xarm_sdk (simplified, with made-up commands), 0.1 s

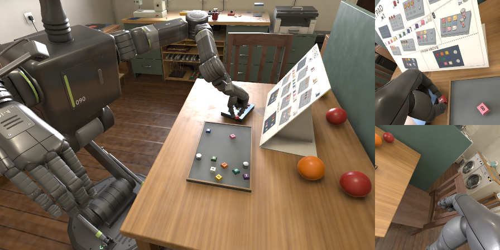R 410 -294 288, 0 0 -100, 100 0 0, 96, tips 15 -12 123, 21 106 124, 4 106 125, -13 107 122, -28 104 102. L 497 331 67, 0 0 -100, -70 -72 0, 4, tips 15 -33 124, 16 -60 126, 6 -44 71, -10 -40 63, -21 -40 57. Camera 704 -387 560, -42 68 -60, 87 50 -4
right.set_servo_cartesian([410.1, -293.8, 288.2, -179.8, 0.0, 90.0])
right.set_gripper_position(850)
right.move_thumb(14.9, -12.0, 123.1)
right.move_index(21.1, 105.6, 124.2)
right.move_middle(3.9, 106.3, 125.3)
right.move_ring(-12.5, 106.7, 121.6)
right.move_little(-28.1, 104.4, 102.2)
left.set_servo_cartesian([496.5, 330.8, 67.2, 179.8, -0.2, -44.1])
left.set_gripper_position(31)
left.move_thumb(15.0, -33.2, 124.5)
left.move_index(15.5, -59.5, 126.0)
left.move_middle(6.5, -43.9, 71.2)
left.move_ring(-10.1, -40.3, 63.4)
left.move_little(-21.5, -40.0, 57.0)

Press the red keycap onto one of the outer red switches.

right.set_servo_cartesian([410.3, -293.6, 288.8, -179.9, -0.1, 90.0])
left.set_servo_cartesian([498.5, 401.5, 67.5, 179.9, 0.1, -27.4])
left.set_gripper_position(0)
left.move_thumb(15.2, -35.4, 124.0)
left.move_index(15.6, -57.7, 125.1)
left.move_middle(6.4, -43.7, 71.5)
left.move_ring(-10.2, -40.4, 63.6)
left.move_little(-20.9, -39.9, 57.4)
